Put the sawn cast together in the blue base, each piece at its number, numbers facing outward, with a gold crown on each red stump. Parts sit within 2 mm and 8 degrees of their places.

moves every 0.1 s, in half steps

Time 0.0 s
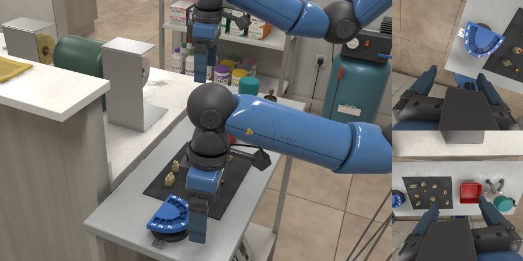C532 R510609486500600500526500597094e586574486 L509636388500600500526500597094e587590383

hold
B503498500
B509493500
B516488500
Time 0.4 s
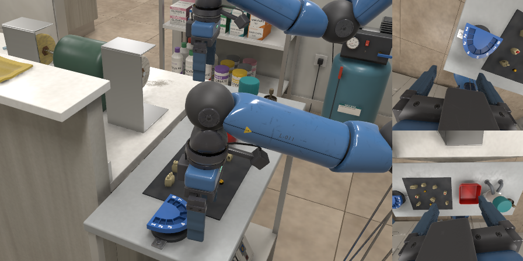C532 R509608487500600500526500597094e585574487 L507636389500600500525500597094e586590384

B521485500
B521485500
R496504506 B516488500
B507494500
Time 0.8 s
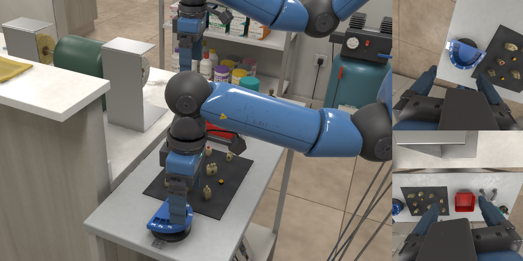C532 R500610498501600499526500597094e578574495 L499637399501600499526500597094e579590393

L507496493
hold
hold
hold
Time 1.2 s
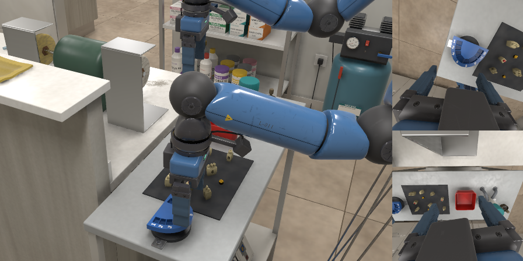C532 R503608495500600500525500597094e578574495 L502636396500600500525500597094e579590393

hold
hold
hold
hold
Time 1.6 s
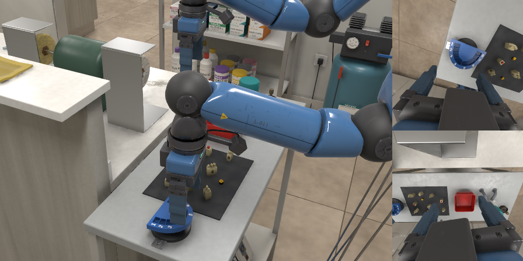C532 R501609497500600500526500597094e578574496 L500636398500600500526500597094e579590393

hold
R508492505501500508500 L506500502500506500460
R510488519501500516500 L507504515500516500460
R519486538500500518500 L515512537500536500460
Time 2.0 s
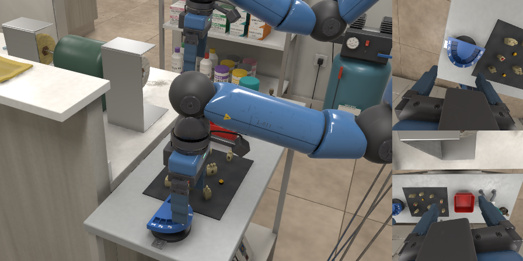C532 R504607498492600500525502597094e581576496 L502637400500600500534500594083e580591393

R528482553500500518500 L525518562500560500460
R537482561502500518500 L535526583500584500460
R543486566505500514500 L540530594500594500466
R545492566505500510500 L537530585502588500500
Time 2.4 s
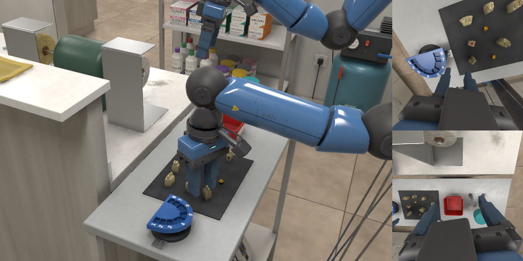C532 R512603513480598503525503597094e592583501 L509643418500600499583500555028e585592397

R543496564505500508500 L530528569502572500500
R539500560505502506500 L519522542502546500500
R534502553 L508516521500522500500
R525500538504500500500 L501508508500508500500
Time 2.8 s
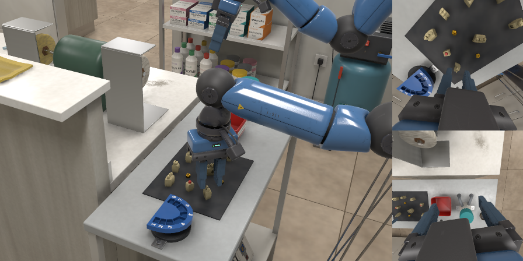C532 R520603525476597505526501597094e600587504 L513648427500600500596500528028e588592399

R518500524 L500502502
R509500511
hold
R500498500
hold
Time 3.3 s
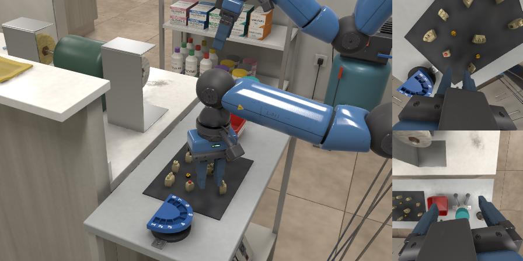C532 R522603527476597507525500597094e602588505 L513648426500600500596500528028e588593399

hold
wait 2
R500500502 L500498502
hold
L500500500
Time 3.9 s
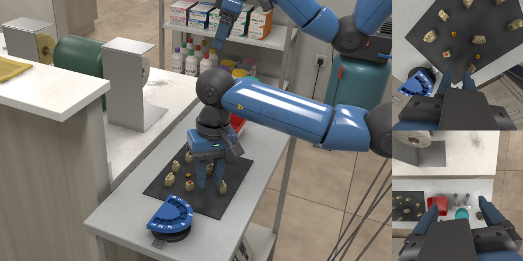C532 R521603528476597507525500597094e602588505 L513648427500600500596500528028e587592399

hold
hold
L504500500
L510500503
L519498510
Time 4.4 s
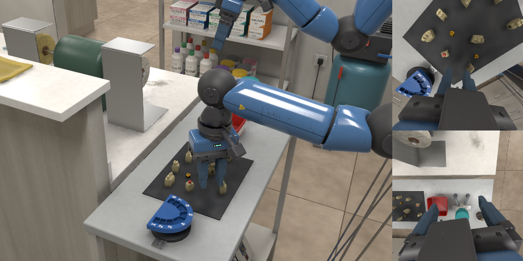C532 R521603527476597507525500597094e602588505 L514648427500600500596500528028e588593399

L529498514
L533500517
L533500515
L523500510
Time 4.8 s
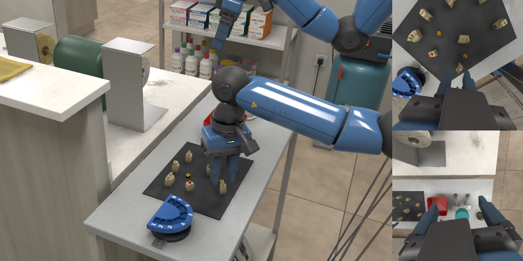C532 R522603528476597507525500597094e602588505 L521648431500600500596500528028e593594398

L512500505
L504500502
hold
hold
hold
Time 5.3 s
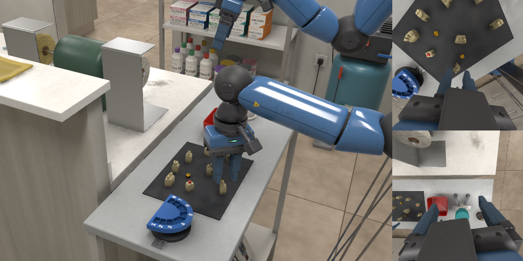C532 R521603528476597507525500597094e602588505 L521648431500600500596500528028e594594398

L500498500500496500500
L500498500500486500500
L500500500500466500500
L500500500500444500500
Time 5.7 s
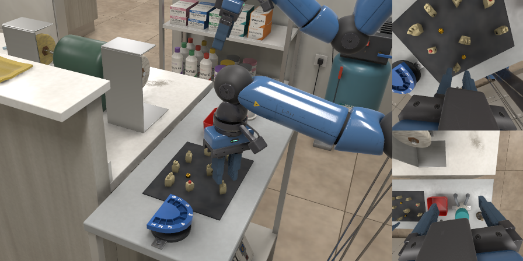C532 R521603528476597507525500597094e602588505 L521648431500600500589500545028e594594398

L500500500500424500500
L500500500500408500500
L500500500500402500500
L500500500500400500500
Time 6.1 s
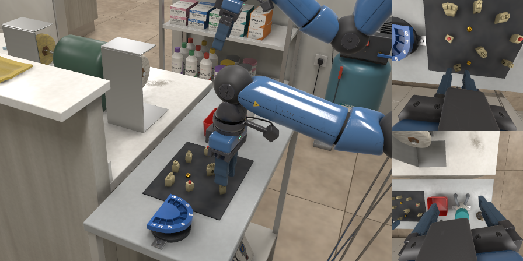C532 R521603528476597507525500597094e602588505 L521648431500600500539500592028e594594398

L500500500500400500500
L500500500500400500500
L500500500500400500500
L500500500500400500500
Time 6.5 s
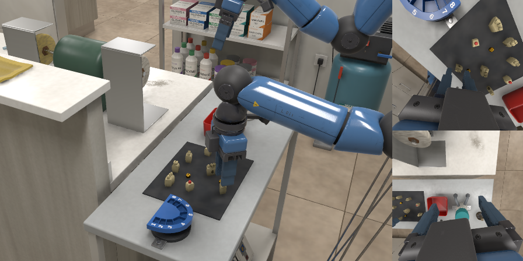C532 R521603528476597507525500597094e602588505 L521648431500600500464500593028e594594398

L500500500500400500500
L500500500502400500500
L500498500502402500500
L500498500500404500500
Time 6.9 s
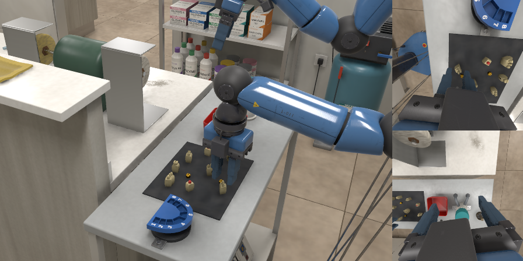C532 R521603528476597507525500597094e602588505 L521648431500600501410500544028e594594398

L500500500500416500500
L500500500500432500500
L500500500500456500500
L500500500500478500500
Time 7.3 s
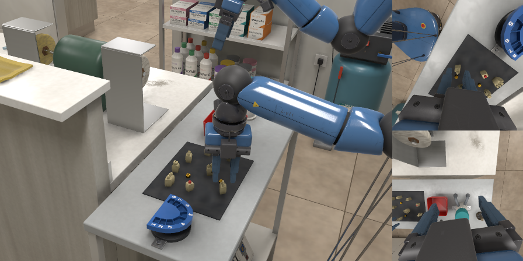C532 R521603528476597507525500597094e602588505 L521648431500600500400500501028e594594398

hold
hold
L500504500
L500508500
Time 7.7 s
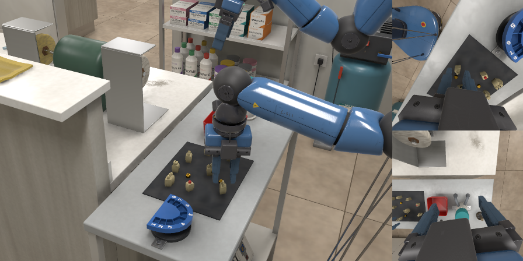C532 R521603528476597507525500597094e602588505 L521649431500600500400500500028e594594398

L502514502
L502520502500498500500
L500522500
L500522500
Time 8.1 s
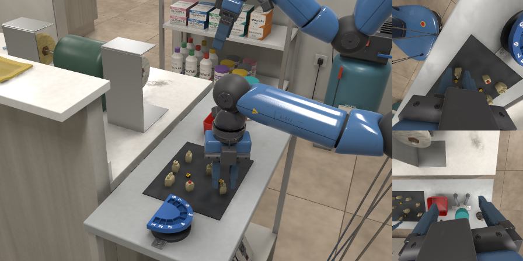C532 R521603528476597507525500597094e602588505 L521653432500600500400500499028e594594398

L500518500
L500512500
hold
hold
L502500498500500500481
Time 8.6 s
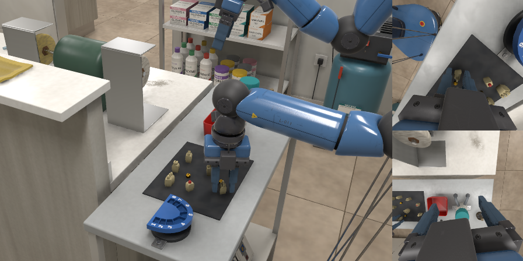C532 R521603528476597507525500597094e602588505 L521655432500600500400500499028e594594398

hold
L500500500
hold
hold
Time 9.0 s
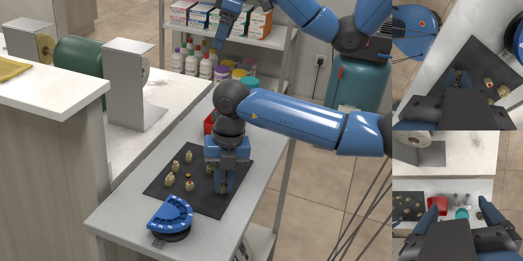C532 R521603527476597507525500597094e602588505 L521655431500600500400500499014e594594398

hold
hold
L500498500500500500504
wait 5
L500488498500506500500
L498476496500514500500
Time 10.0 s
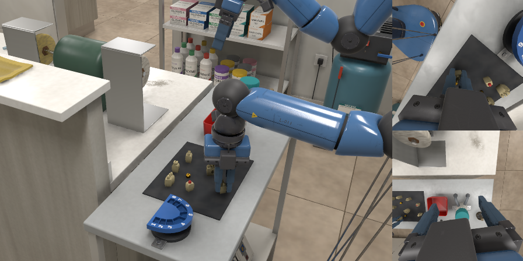C532 R521603528476597507525500597094e602588505 L521654431500600500400500501014e594594398

L493464489500534500500
L487456483500556500500
L480458476500578500500
L478470472498592500500
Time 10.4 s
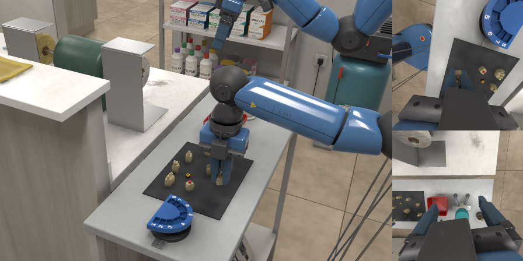C532 R522603528476597507525500597094e602588505 L518646428500600501408500540014e592594398

L476484470498598500500
L476494470500600500500
L476500470500600500500
L476500470500598500500
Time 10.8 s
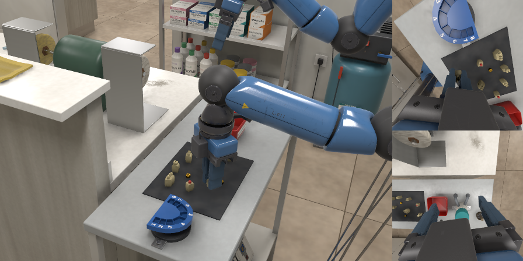C532 R521603528476597507525500597094e602588505 L513644421500600500461500592014e589593397

L476498472500600502500
L476498472500600502500
L478500470498600500500
L478500470498600500500
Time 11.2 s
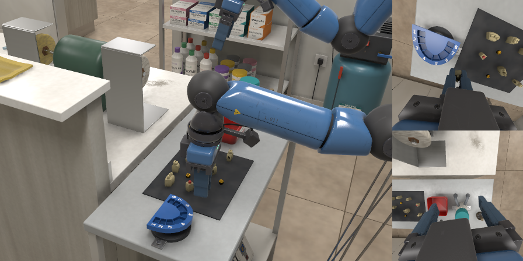C532 R521603528476597507525500597094e602588505 L508644415500600500535500594014e585592397

L476500470500600500500
L476500470500600500500
L478500470500600500500
L478500472500596502500
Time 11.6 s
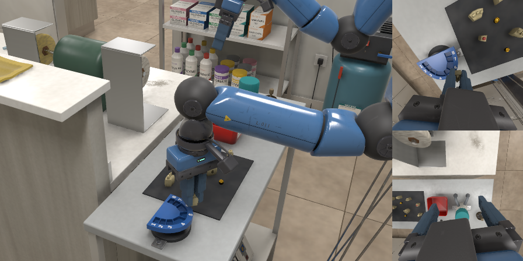C532 R521603528476597507525500597094e602588505 L503644408500600500590500544014e581591395

L480500476500584502500
L486500481498568500500
L491498487498544500500
L497500494500522500500
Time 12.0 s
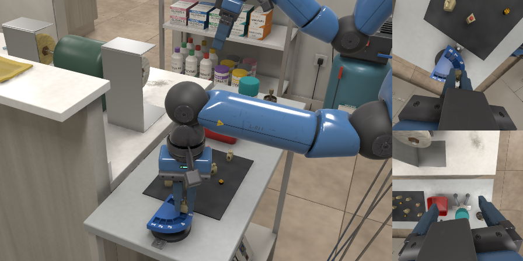C532 R521603527476597507525500597094e602588505 L499644404500600500600500496014e578590395

hold
hold
hold
L500500500
L500502500
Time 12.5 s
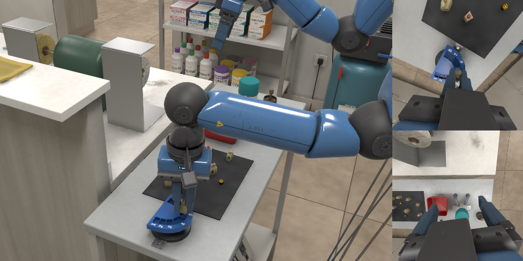C532 R521603527476597507525500597094e602588505 L499644403500600500600500491014e578590394

L500504500
L500506500
L500506498
L500508498
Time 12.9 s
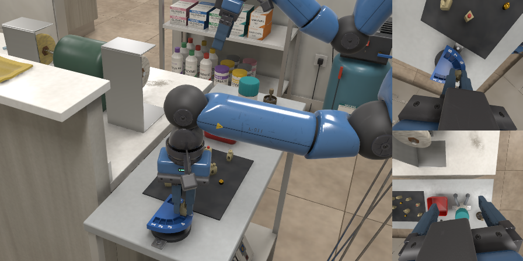C532 R521603528476597507525500597094e602588505 L499645403500600500600500491014e578590394

L502508500
L502508500
L500506500
L500504500
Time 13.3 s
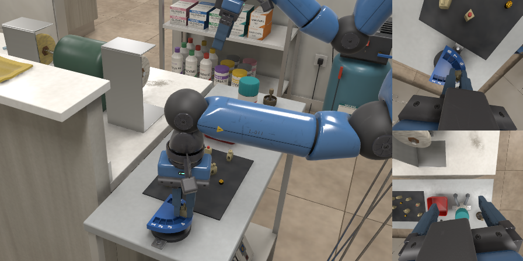C532 R521603528476597507525500597094e602588505 L499647403500600500600500491014e579590394

L500502500
hold
hold
L500500500500502500510
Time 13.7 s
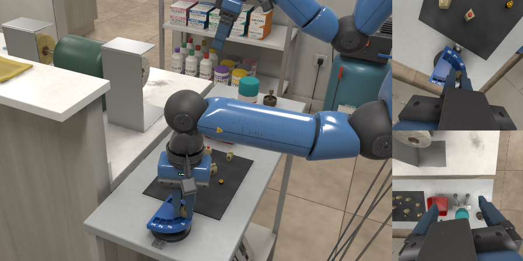C532 R521603528476597507525500597094e602588505 L499648403500600500600500491014e578590394

L500500500500502500508
hold
hold
hold
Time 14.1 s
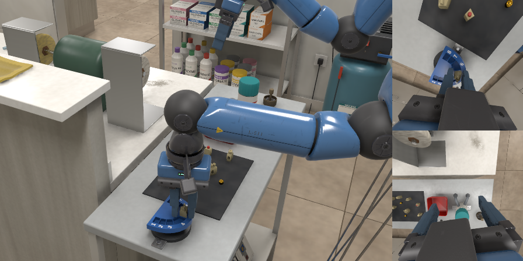C532 R521603527476597507525500597094e602588505 L499648403500600500599500490022e578590394

hold
L500496500
L500488500
L502480500
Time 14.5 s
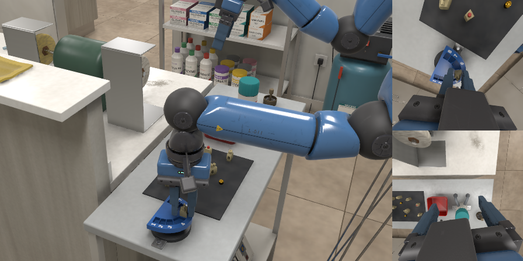C532 R521603528476597507525500597094e602588505 L499646403500600500599500490022e578590394

L502472500
L502468502
L503476510500506500500
L508490523500516500500
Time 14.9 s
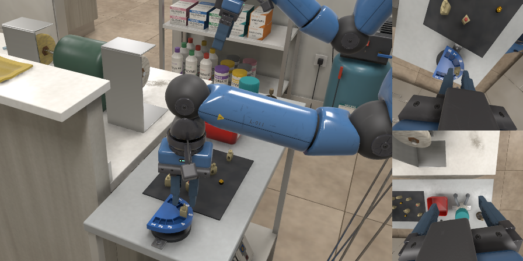C532 R521603527476597507525500597094e602588505 L499641404500600500599500488022e578590395

L520498550500532500500
L530498577500548500505
L536500597500560500500
L539504606500568500500
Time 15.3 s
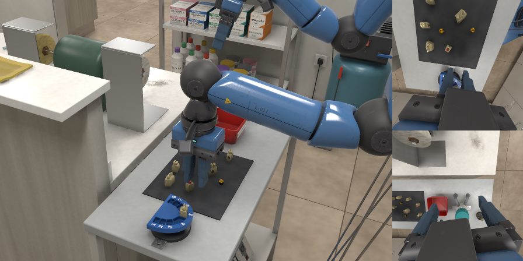C532 R521603527476597507525500597094e602588505 L505641420500600500590500456022e582591399

L541512608500570500500
L539520606502568500500
L534524591502558500500
L528524573500546500500
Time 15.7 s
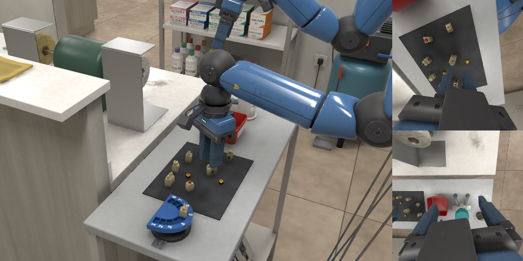C532 R521603528476597507525500597094e602588505 L514645444499600500553500415027e584591405

L518520546500530498500
L508514523502514498500
L501506508502504500500
hold
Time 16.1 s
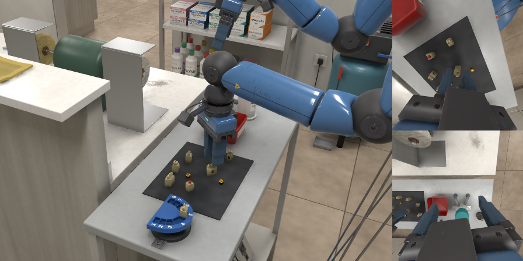C532 R521603528476597507525500597094e602588505 L516648449500600500544500410027e584590407

hold
L500502498500502500500
L500508498
L500516500500502500500
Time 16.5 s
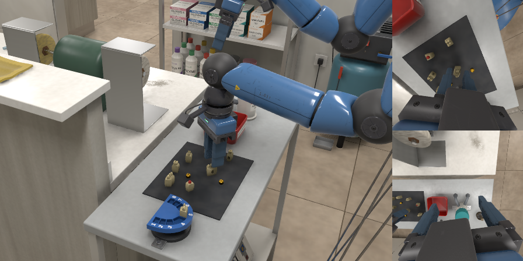C532 R521603528476597507525500597094e602588505 L516649449500600500543500410027e584590407

L500520500
L500522500
L500522500
L502516500
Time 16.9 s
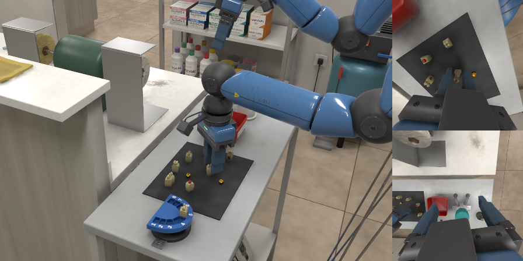C532 R521603528476597507525500597094e602588505 L516654449500600500543500410027e584590407

L500510500
L500506498
hold
hold
L500500500500500500482
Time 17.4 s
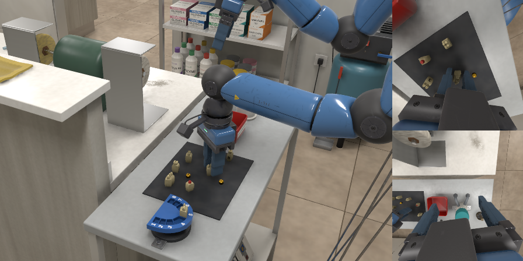C532 R521603528476597507525500597094e602588505 L516655449500600500543500410027e584590407

hold
hold
hold
hold
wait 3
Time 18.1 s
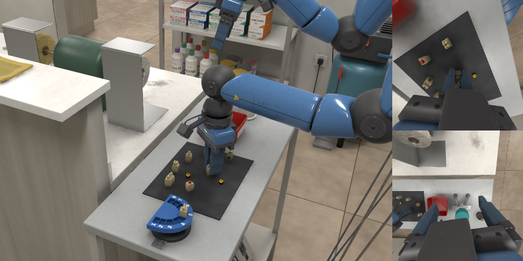C532 R521603528476597507525500597094e602588505 L516655449500600500543500410016e584590407

L500486498500498500500
L499472494500492500500
L492460479500476500500
L483448462500456500500
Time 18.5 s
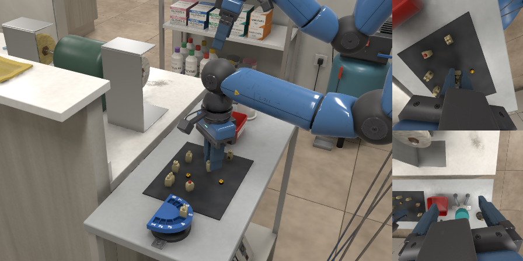C532 R521603528476597507525500597094e602588505 L515650447500600500551500414016e584591406

L473444442500430500500
L464448425500412500500
L461462418500402500500
L461478416500398500500
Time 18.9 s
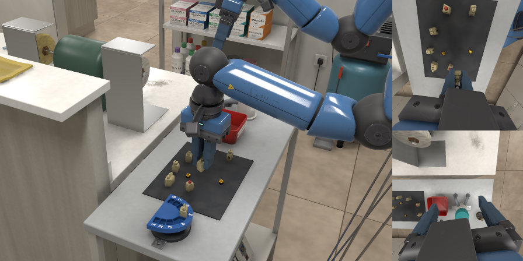C532 R521603527476597507525500597094e602588505 L508639432500600501592501460016e582590402

L461498416500400498500
L461512420498402500500
L466520431498414500500
L473524443500432500500
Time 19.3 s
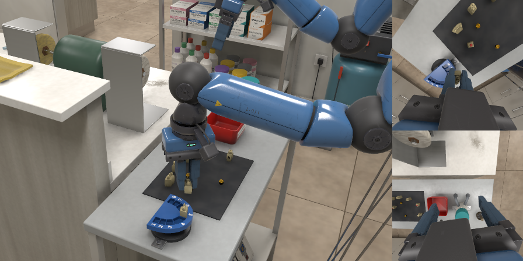C532 R521603527476597507525500597094e602588505 L499641414500600500595500531016e577589398

L483520464500456500500
L493514483500478502500
L499506494
hold
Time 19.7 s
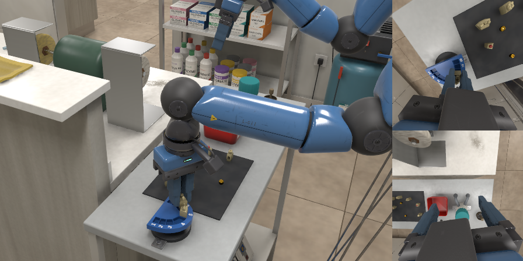C532 R521603527476597507525500597094e602588505 L497644409500600501586500551016e576589396

hold
hold
L502502500
hold
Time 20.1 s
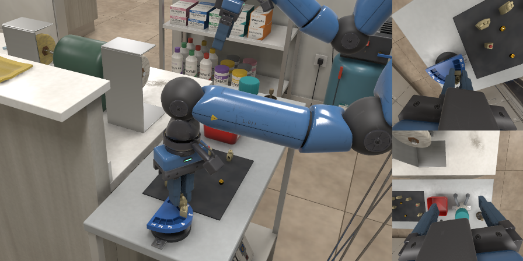C532 R521603528476597507525500597094e602588505 L497644409499600500586500551016e576589396

L502504500
L502506500
L502506500
L500508500
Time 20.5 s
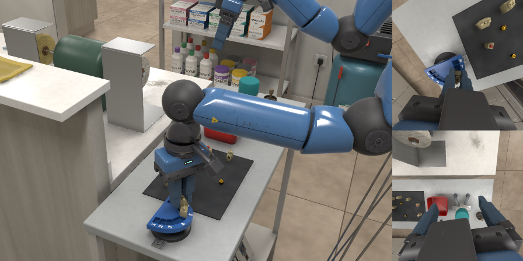C532 R521603528476597507525500597094e602588505 L497646409499600500586500551016e577589396

L500508498
L500508498500498500500
L500506500
L500504500
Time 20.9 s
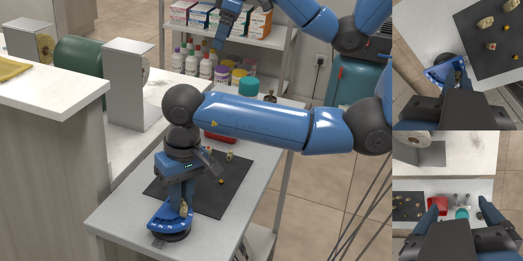C532 R521603528476597507525500597094e602588505 L497648409500600500586500552016e577589396

hold
hold
L500500500500500500510
L500500500500500500506
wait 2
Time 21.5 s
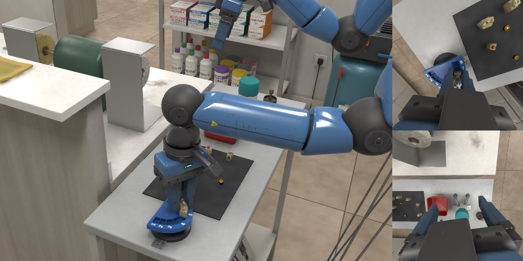C532 R521603527476597507525500597094e602588505 L497648409499600500586500552022e577589396

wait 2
L502494500
L502484500
L500474500
L500468500
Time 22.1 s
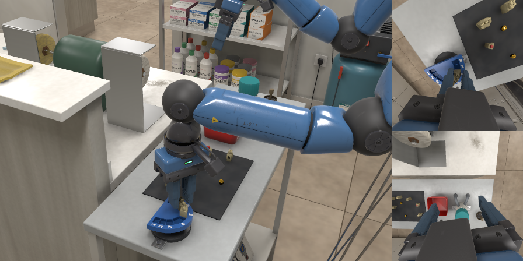C532 R521603528476597507525500597094e602588505 L497645409499600500586500552022e577589396

L500472504500504500500
L499484508500508498500
L494492526500524500500
L490498549500546500500
